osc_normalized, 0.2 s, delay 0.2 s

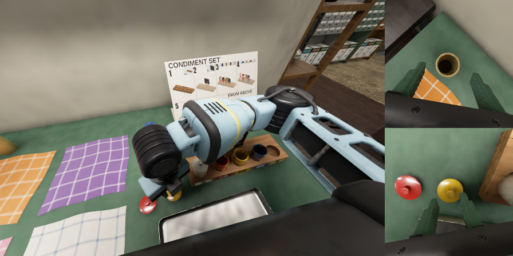R 338 20 62, 1 0 -100, 49 -87 0, 35. L 631 656 151, 38 28 -88, 59 -81 0, 75. Base. Head -12 48. Camera 206 -16 463, 65 -14 -74, -21 -98 0

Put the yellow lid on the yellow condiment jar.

[0.006, -0.004, -0.029, 0.000, 0.000, 0.000, 0.36, 0.000, 0.000, 0.000, 0.000, 0.000, 0.000, -0.37, 0.000, 0.000, 0.000, 0.000, 0.000]
